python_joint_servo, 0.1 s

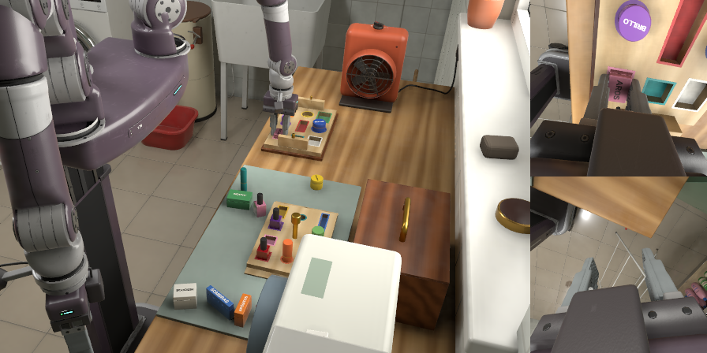R joints 58 28 29 108 0 15 -94, 234 -469 1062, 0 0 -100, 57 -82 0, 60. L joints 51 48 56 65 0 11 40, 281 456 891, 0 -1 -100, 100 2 0, 26. Torso joints 918. Base. Camera 635 -853 1722, -23 77 -60, 95 30 1
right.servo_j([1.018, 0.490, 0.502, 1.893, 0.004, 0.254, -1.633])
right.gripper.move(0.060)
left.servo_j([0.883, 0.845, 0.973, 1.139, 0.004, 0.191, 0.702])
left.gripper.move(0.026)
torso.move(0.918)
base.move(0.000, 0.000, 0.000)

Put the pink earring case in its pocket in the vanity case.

right.servo_j([1.017, 0.489, 0.502, 1.894, 0.003, 0.254, -1.632])
left.servo_j([0.883, 0.848, 0.972, 1.138, 0.006, 0.192, 0.700])
left.gripper.move(0.000)
